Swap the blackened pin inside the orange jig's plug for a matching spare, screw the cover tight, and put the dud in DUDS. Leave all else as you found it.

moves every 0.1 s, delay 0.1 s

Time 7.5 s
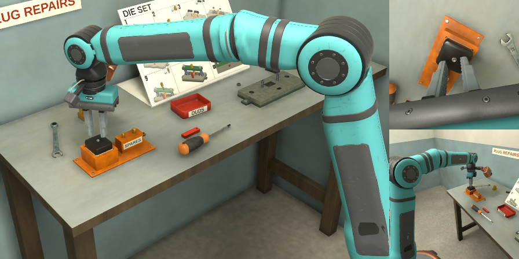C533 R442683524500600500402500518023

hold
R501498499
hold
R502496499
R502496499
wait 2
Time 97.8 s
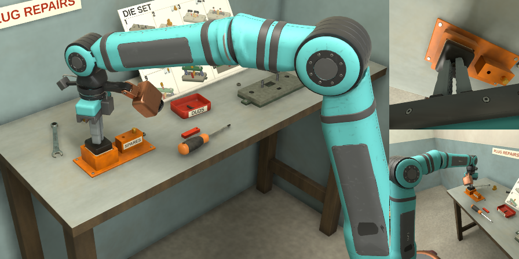C533 R442688524500600500522500598008

hold
hold
R502498500500496500500
R502498500500476500500
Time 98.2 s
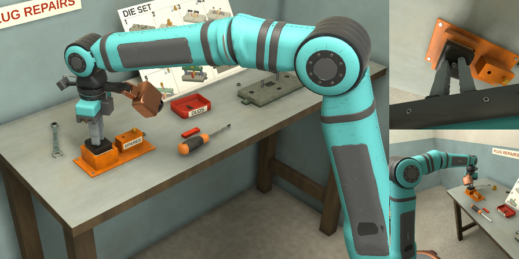C533 R442688524500600500522500598015

R501498500500454500500
R501498500500436501500
R501498500500429501500
R502498500500428501500
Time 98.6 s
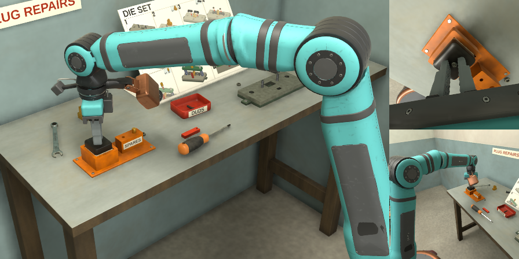C533 R442688524500600500472500596015

R501498500501427500500
R501499499501427500500
R501499499501427501500
R501499499500427501500
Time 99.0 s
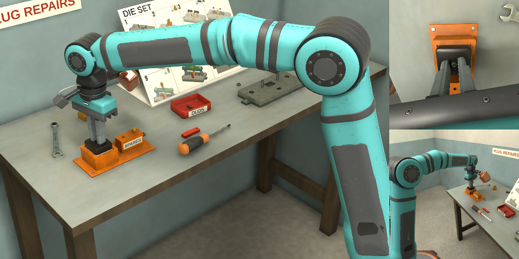C533 R442688524500600500410500543015

R502498500500428501500
R501498500500428501500
R501498500500428501500
R501498500500427501500
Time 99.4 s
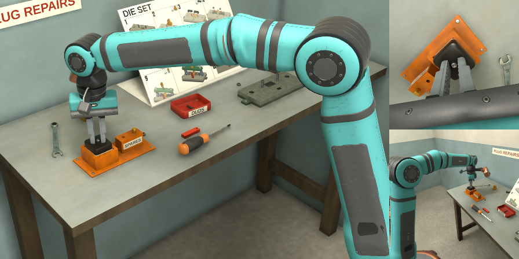C533 R442688524500600500407500463015

R501498500500427500500
R502498500500427500500
R502498500500427500500
R502499500500427501500
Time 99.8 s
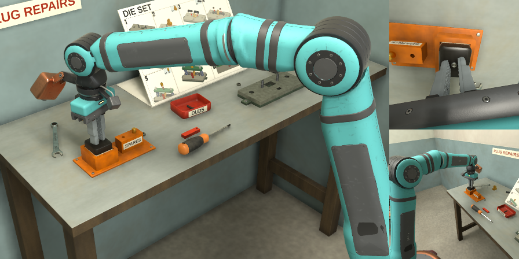C533 R442688524501600500466500406015

R501499500499428501500
R501499500499428501500
R501498500500428500500
R501498499500427500500
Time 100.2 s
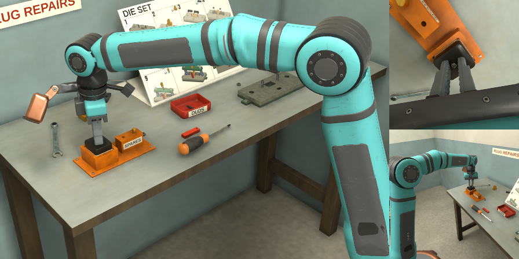C533 R442688524500600500547500412015

R501498499500427500500
R501498499500427500500
R501499500500427500500
R501498500500427500500
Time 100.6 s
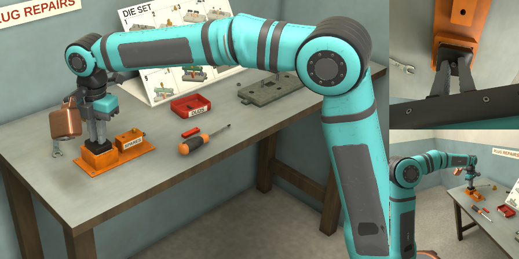C533 R442688524500600500597500476015

R501498500500428500500
R501498500500428500500
R501499500500431500500
R501499500500450500500
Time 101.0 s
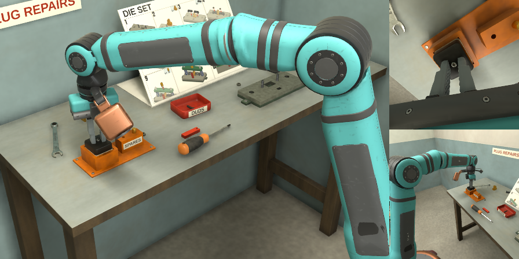C533 R442688524499600500583501555015

hold
hold
R502498499501499500486
hold
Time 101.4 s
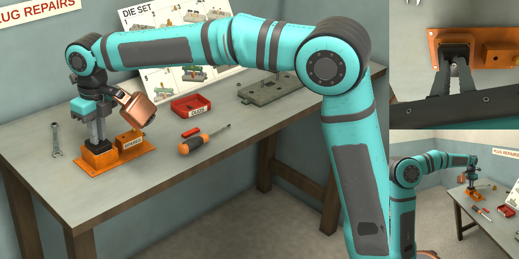C533 R442688524500600499560501580015

hold
R501498500500500500500
R501498500500504500500
R501498500500523500500
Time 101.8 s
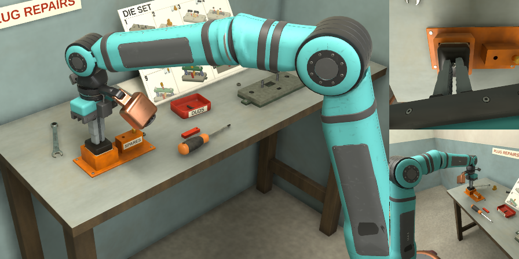C533 R442688524500600500560500580008

R501498500500546500500
R501498500500563500500
R501498500500570500500
R501498500499572500500
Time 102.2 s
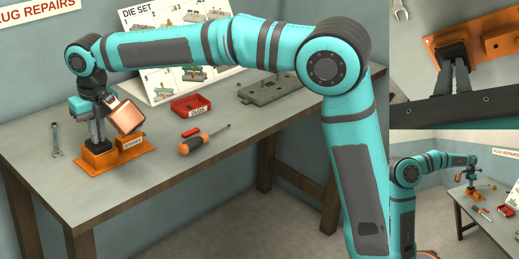C533 R442688524500600500591500541008

R501498500500573500500
R501498500500573501500
R502499499500573501500
R502499499500572501500
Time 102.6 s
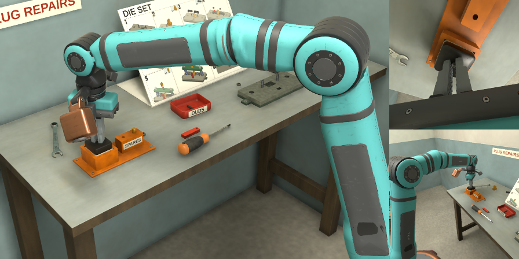C533 R442688524501600500591499460008

R502498499500572501500
R501498500500572500500
R501498500500573500500
R501498500500573500500
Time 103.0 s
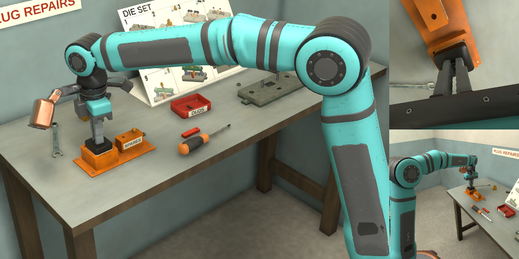C533 R442688524500600500532500405008

R501498499500573500500
R501498499500573500500
R501498499500573500500
R501498500501573500500
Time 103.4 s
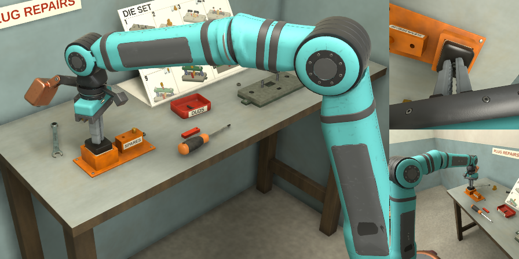C533 R442688524500600499451499413008

R501498500501572500500
R501498500500572499500
R501498499500572500500
R501498499500573500500
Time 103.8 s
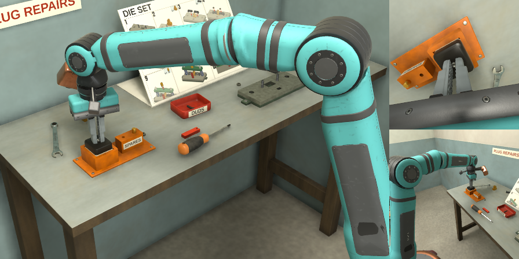C533 R442688524500600500402500478008

R501498499500573500500
R501498499500573499500
R501498500499573499500
R501499500499573499500
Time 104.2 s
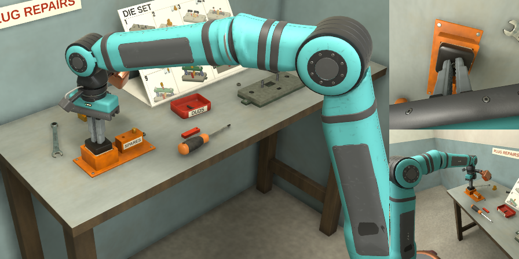C533 R442688524500600500418500558008

R501498500500573500500
R501498499500573500500
R501498499500569500500
R501498499499550500500
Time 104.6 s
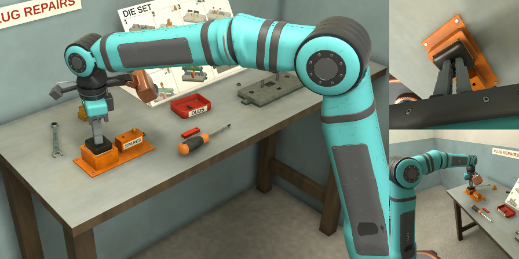C533 R442688524500600501488499599008

hold
hold
hold
hold
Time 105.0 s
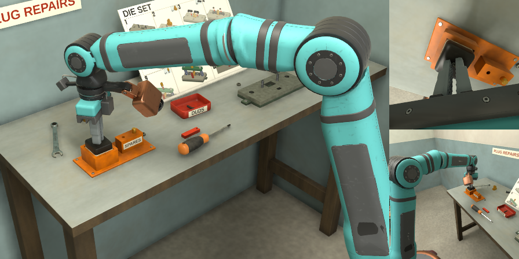C533 R442688524500600500521500598008

R501498499500500501538
hold
hold
hold
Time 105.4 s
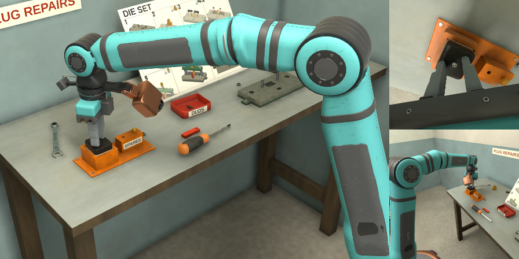C533 R442688524500600500521500598046

R502498501
R505496501500498500500
R510491502500495500500
R520485504500490500500
